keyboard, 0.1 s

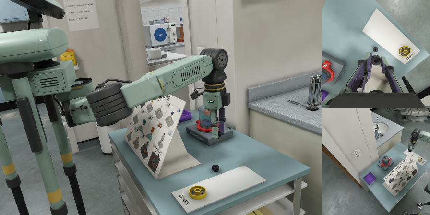R 147 382 828, 0 100 1, -49 0 -87, 23. Base. Camera 547, -4 32 95, 99 12 0

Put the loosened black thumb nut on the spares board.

> a1 f17 s16 e1 x9
